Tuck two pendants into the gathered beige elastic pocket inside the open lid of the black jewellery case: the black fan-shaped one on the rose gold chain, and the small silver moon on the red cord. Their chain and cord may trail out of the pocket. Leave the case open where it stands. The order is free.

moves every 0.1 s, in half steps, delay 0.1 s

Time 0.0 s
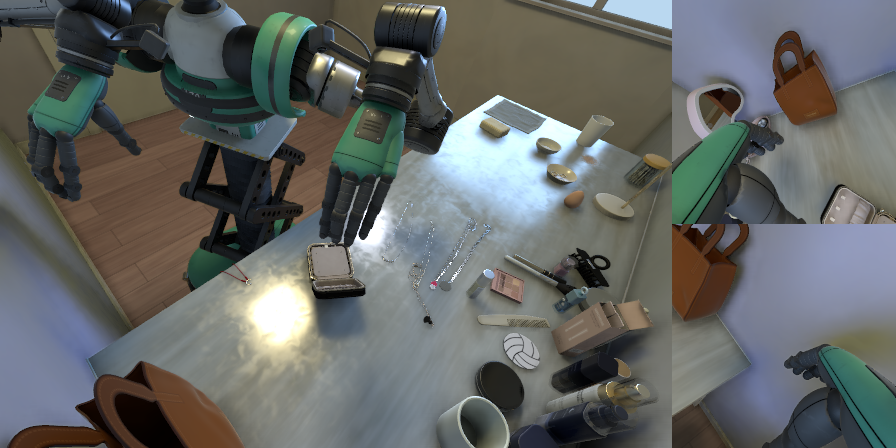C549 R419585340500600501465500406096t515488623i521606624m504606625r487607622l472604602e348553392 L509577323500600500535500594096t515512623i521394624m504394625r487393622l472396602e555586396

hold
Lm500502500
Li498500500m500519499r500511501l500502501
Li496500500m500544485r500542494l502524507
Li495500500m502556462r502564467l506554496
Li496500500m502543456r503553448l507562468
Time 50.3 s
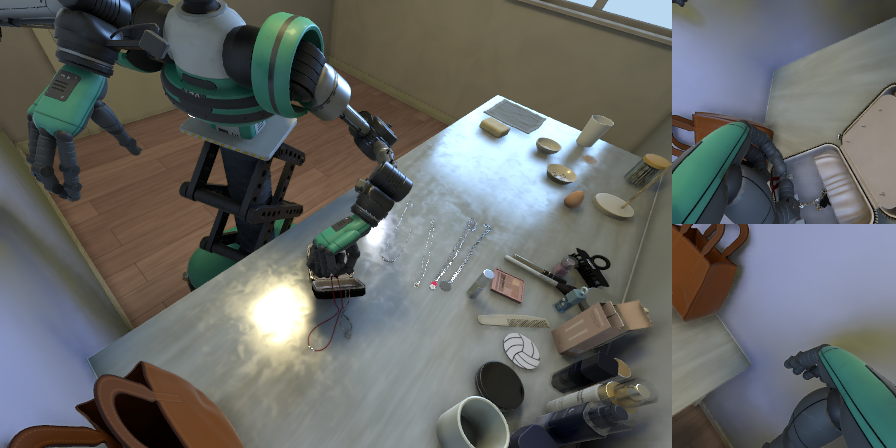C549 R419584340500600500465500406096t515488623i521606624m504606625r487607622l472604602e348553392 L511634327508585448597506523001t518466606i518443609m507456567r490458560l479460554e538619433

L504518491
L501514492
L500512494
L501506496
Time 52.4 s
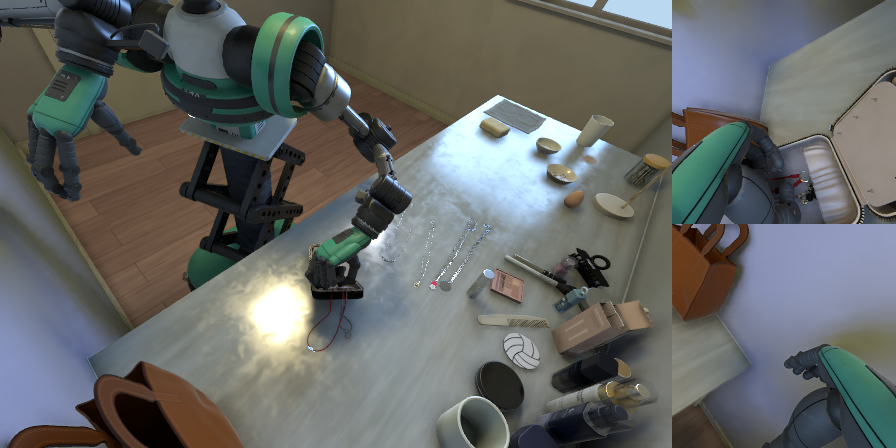C549 R419585340500600500465500406096t515488623i521606624m504606625r487607622l472604602e348553392 L512639324508585448597506523008t517469606i518436608m507457573r490459564l478460558e538620432

Ll501501501
Lr500501501
Lm499500501
Lr500501501l500501501
hold
L500492506
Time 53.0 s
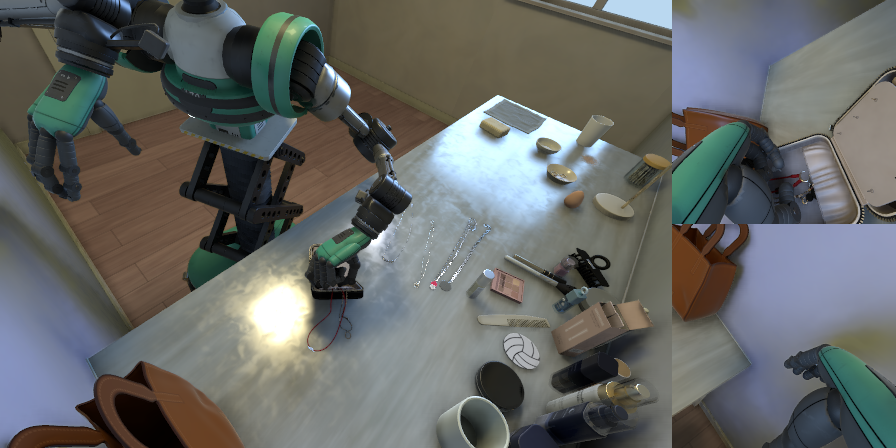C549 R419585340500600500465500406096t515488623i521606624m504606625r487607622l472604602e348553392 L512639324508585448597506523008t517469606i518436608m506457574r490460566l479461559e538620432

L497484512500498500500
L497476518
L496468520
L497470518
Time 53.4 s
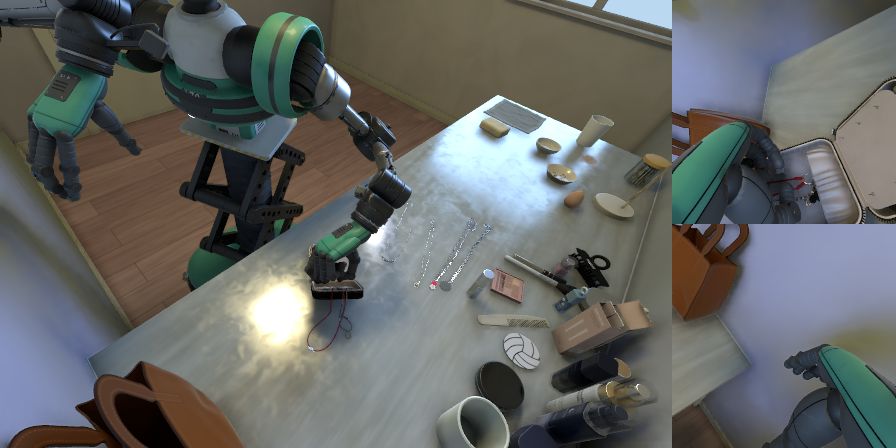C549 R419585340500600501465500406096t515488623i521606624m504606625r487607622l472604602e348553392 L511636326508585448597506524008t517469606i518436608m506457574r490460566l478461560e538619433

L497476512
L500486506
hold
hold
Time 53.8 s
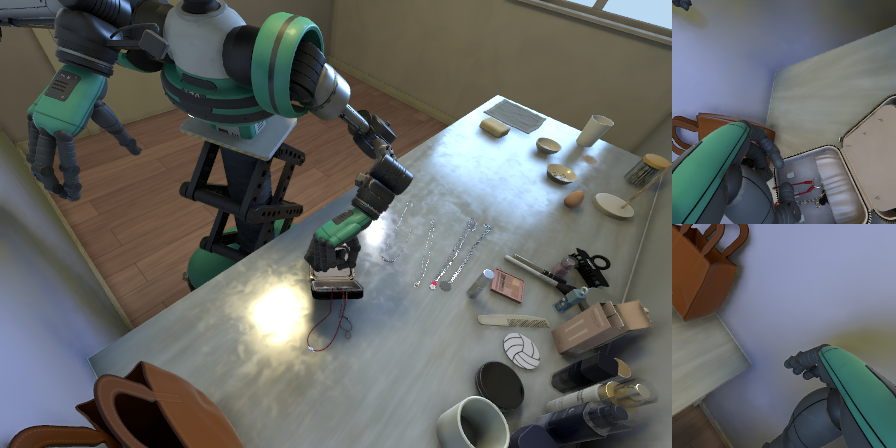C549 R419584340500600501465500406096t515488623i521606624m504606625r487607622l472604602e348553392 L511631329508585448597506524008t517469606i518436608m506457574r490460566l478461560e538619434

hold
Lt507496502i499494504m500500502
Lt531482501i498472511m499494525r500502510l501501503
Lt545464492i500445505m498456550r497481544l498496523
Lt541449478i508433489m498411539r492432552l490465544
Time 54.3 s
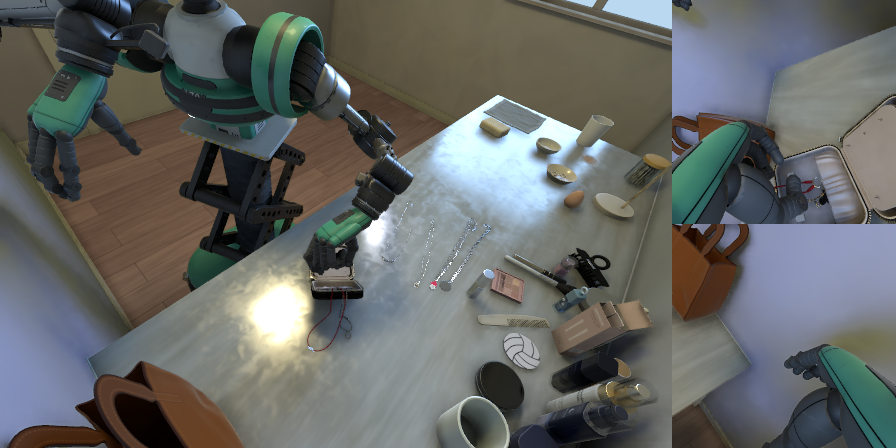C549 R419585340500600500465500406096t515488623i521606624m504606625r487607622l472604602e348553392 L511631329508585448597506524008t535461609i516420616m505456588r490462571l479462562e538619434

Lt516445467i508449480m499397503r493399523l484428531
Lt495458472i509474483m500429478r495416493l485424506
Lt489476481i504494495m501480488l487451487
Lt489492496i500506506m500501501
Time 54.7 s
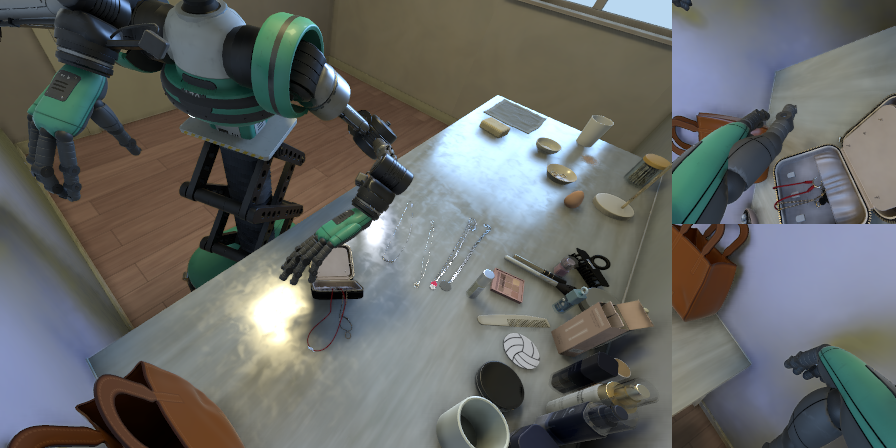C549 R419585340500600500465500406096t515488623i521606624m504606625r487607622l472604602e348553392 L511631329508585448597506524031t563401576i525359600m504351607r483365607l463391597e538619434

Lt496509507i493534524m500531517r501511508l498498498
Lt492525514i490565528m500579507r503556517l503530513
Lt483539512i493576518m502594474r506592491l512568501
Lt470547500i498559504m502571454r506581457l516574472
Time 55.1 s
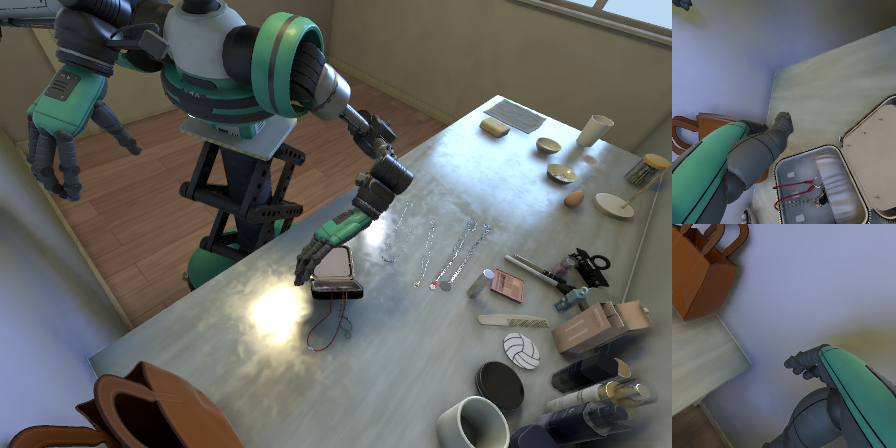C549 R419585340500600500465500406096t515488623i521606624m504606625r487607622l472604602e348553392 L511631329508585448597506524000t552412585i517403626m504408625r485395619l463398600e538619434

Lt473536494m502528461r502545451l510548460
Lt483521494i501512498m501505485r500511472l506515470
Lt494506497m500501497r501502492l503501487
Lt497504499m500500495r501500494
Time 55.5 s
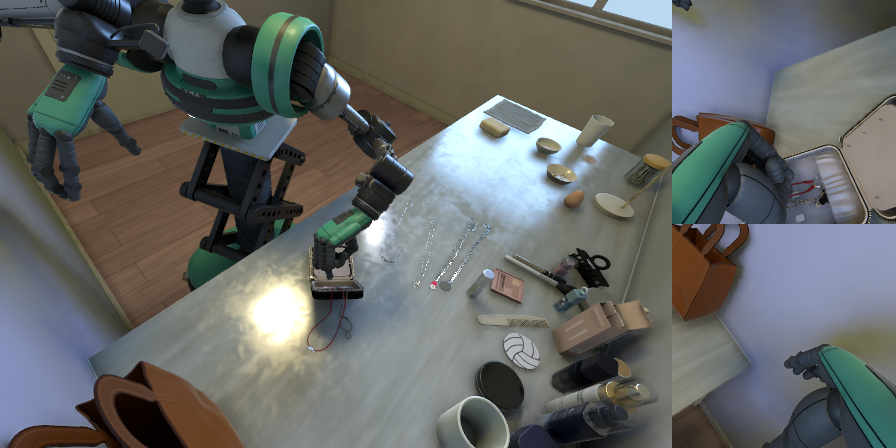C549 R419585340500600500465500406096t515488623i521606624m504606625r487607622l472604602e348553392 L511631329508585448597506524000t524453581i517447626m506456579r489460571l477462565e538619434

Rt511507502i500505498m500502500 Lt498502499i500504499l501500496
Rt543532499i502515493m500510498r500506498l499501499
Rt560563483i504530481m500524494r498514495l496506496 Lt499501500
Rt547586463i505529479m500538482r496528485l492513489
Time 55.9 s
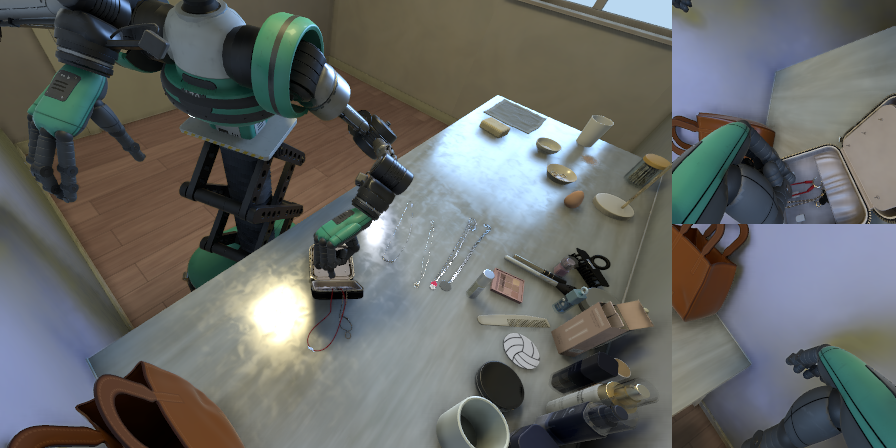C549 R419585340500600500465500406095t542503625i522615620m504612625r487610621l472604602e348553392 L511631329508585448597506524000t522455580i517452625m506456575r490460566l478462560e538619434

Rt503588452i504525478m500535480r496530480l490515487
Rt484558466m501518488r497521484l492513487
Rt483526485i501504496m501507493r499507494
Rt490506499i498493508m500499501l498505495
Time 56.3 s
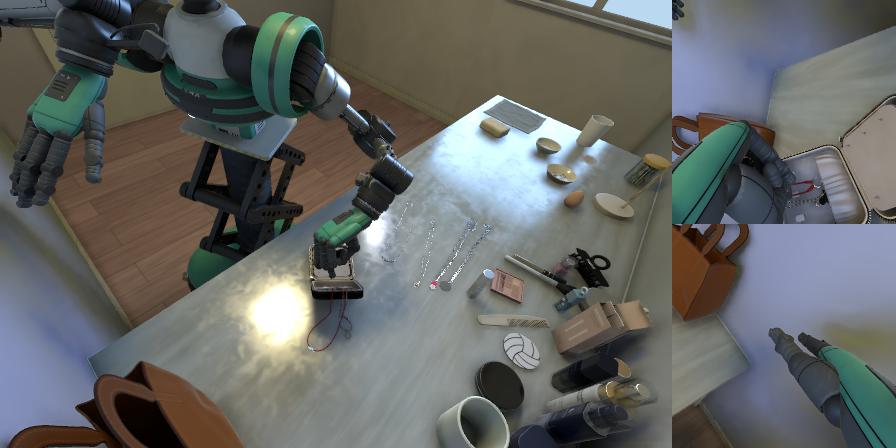C549 R419584340500600500465500406034t565598577i527644597m504649606r483641601l462617592e348553392 L511631329508585448597506524000t521456580i517452624m506456575r490460566l478462560e538619434

Rt495491507i491465526m499474515r500481513l498501498
Rt489477511i491434529m499421513r503437517l503469514
Rt480463509i494424519m502400476r506406487l512430504
Rt468455498i498441504m503424456r506421455l516424475
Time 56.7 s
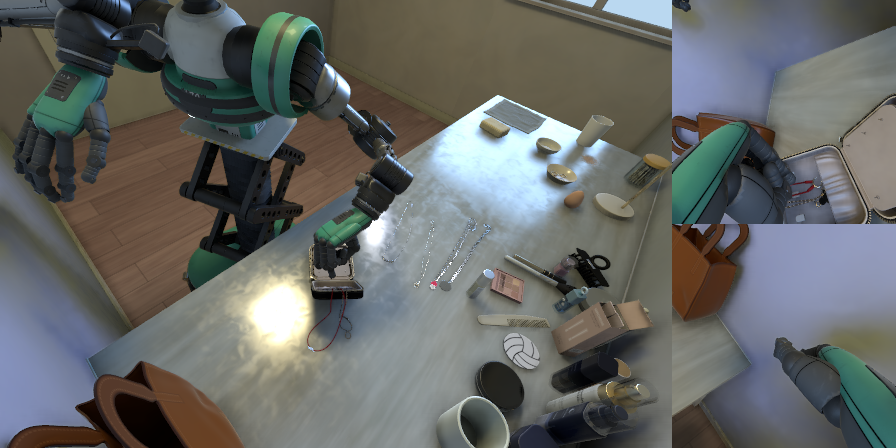C549 R419585340500600501465500406000t553587587i518597627m503597624r485601620l463603600e348553392 L511631329508585448597506524000t521456580i517452624m506456575r490460566l478462560e538619434

Rt473465493r504460451l511450459
Rt484480494l506484469
Rt494492497i500495499m500499493l503499489
Rt496496498i500495499m500500495r500500495l501500495
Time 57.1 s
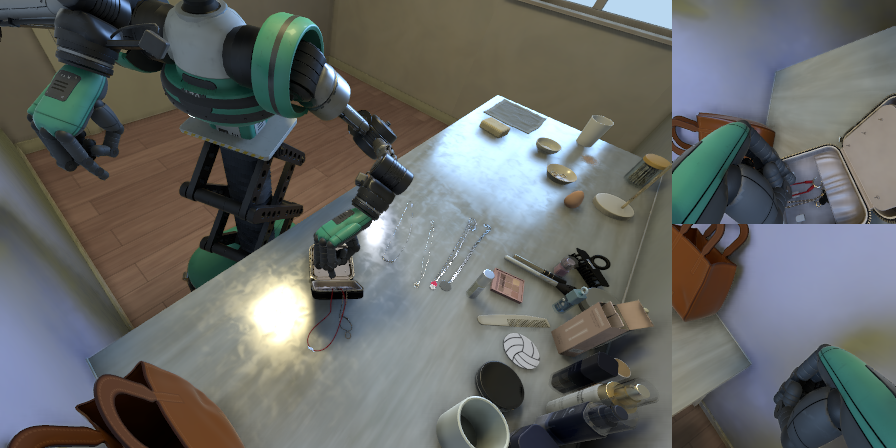C549 R419584340500600500465500406000t524547582i517553626m506543579r490540570l477538565e348553392 L511631329508585448597506524000t521456580i517452624m506456575r490460566l478462560e538619434

R507504503498496499500l500501496
R517510505494490498500
R531518508491482496500
R541524510488476493500i500499500
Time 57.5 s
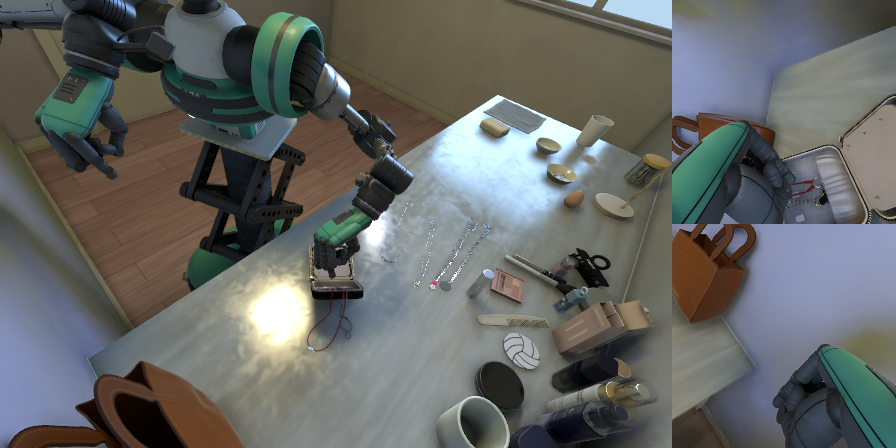C549 R421586341501600498469498405000t521544580i517549625m506544574r490540566l477539560e348554392 L511631329508585448597506524000t521456580i517452624m506456575r490460566l478462560e538619434

R549530513486472492500
R552532515486470492500
R555532514484470491500
R555532514484470491500
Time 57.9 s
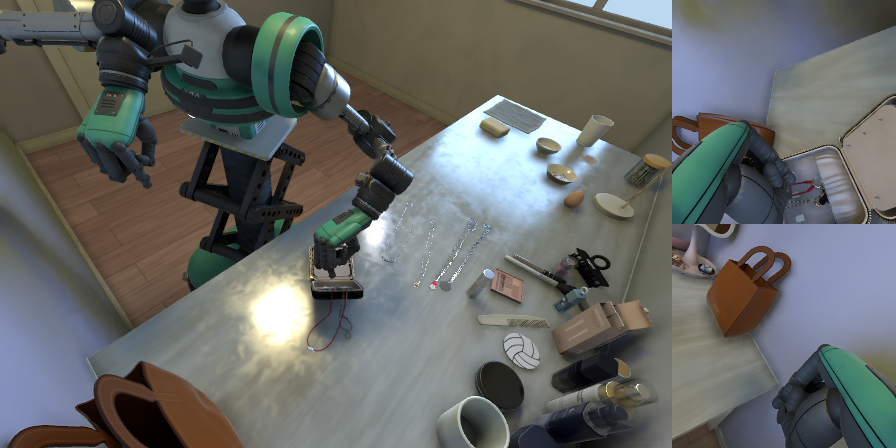C549 R432592343507599489489490401000t521544580i517547624m506544574r490540566l477539560e347558391 L511631329508585448597506524000t521456580i517452624m506456575r490460566l478462560e538619434

R554534515484468491500
R552534515484468491500
R553532513484470491500
R553532513484470491500
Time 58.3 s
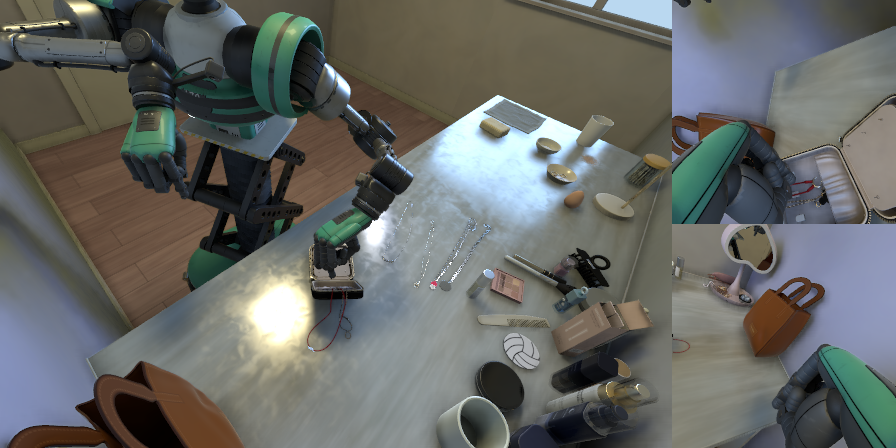C549 R444599345517597480510478403000t521544580i517547624m506544574r490540566l477539560e347563390 L511631329508585448597506524000t521456580i517452624m506456575r490460566l478462560e538619434

R553534513484468491500
R553534513484468491500
R553534513484468491500
R553534513485470490500
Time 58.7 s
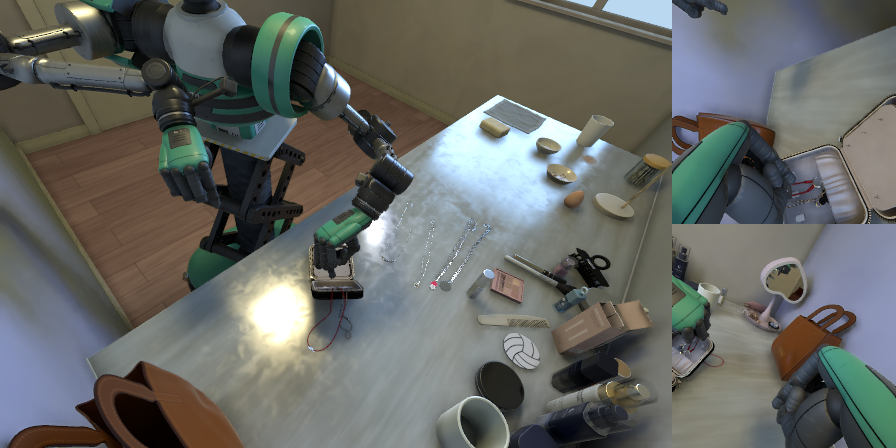C549 R456606348527593474530466411000t521544580i517547624m506544574r490540566l477539560e348570389 L511631329508585448597506524000t521456580i517452624m506456575r490460566l478462560e538619434

R554534511484470491500
R552534510484470491500
R551532512486468492500
R553534513486468492500e513570505
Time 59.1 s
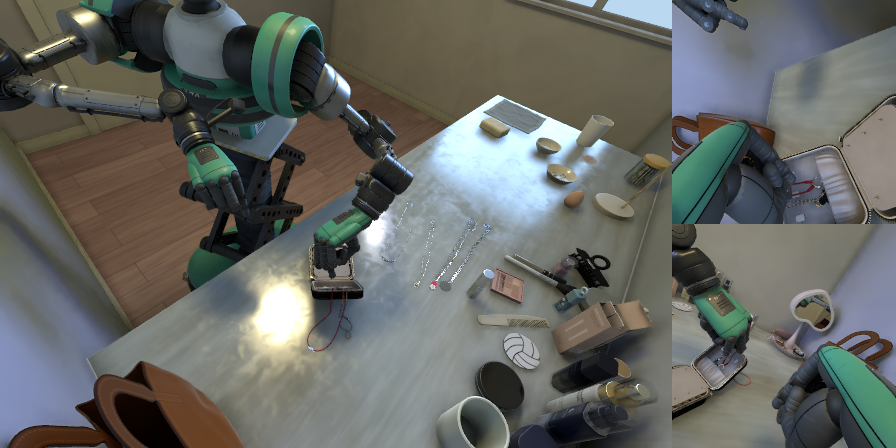C549 R467613350539588471547455424000t521544580i517547624m506544574r490540566l477539560e351577388 L511631329508585448597506524000t521456580i517452624m506456575r490460566l478462560e538619434

R547532511486472492500e518632525
R540528508488476493500e522652541 L499500502
R536528506488478493500e525618540
R542528508486476492500e526570526
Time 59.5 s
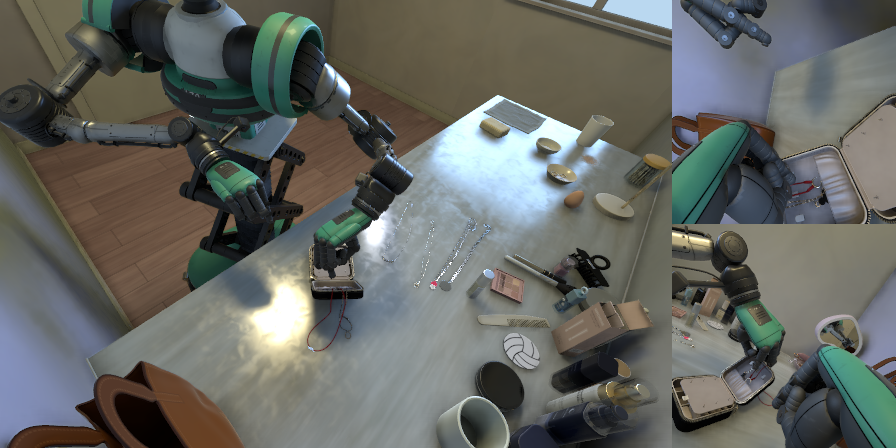C549 R478619352549583472558446439000t521544580i517547624m506544574r490540566l477539560e354599392 L511631329508585448597506524000t521456580i517452624m506456575r490460566l478462560e538619434

R549534511486472492500e526546515
R552536510484468491500e530536512
R554534511484468491500e532526506
R552532510486470492500e536512497
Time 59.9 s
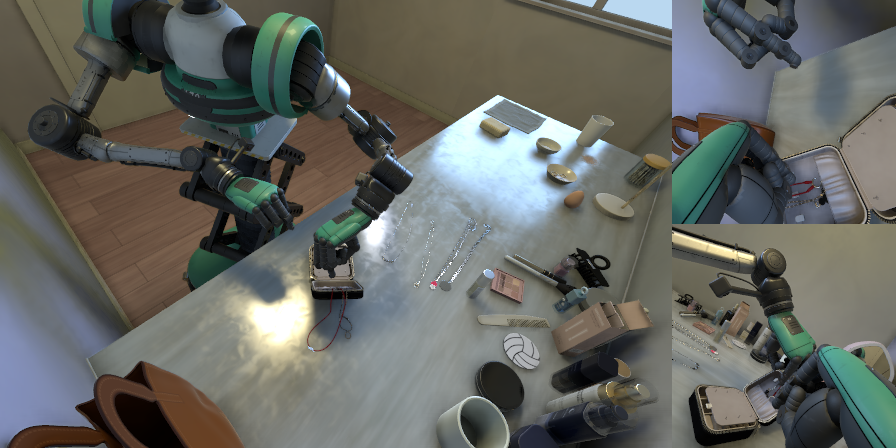C549 R488626354559577475566437459000t521544580i517547624m506544574r490540566l477539560e360611396 L511631329508585448597506524000t521456580i517452624m506456575r490460566l478462560e538619434

R550534509486472492500
R545536505488478493500
R538538502493484495500
R530538499497490497500 L509502499502502501500
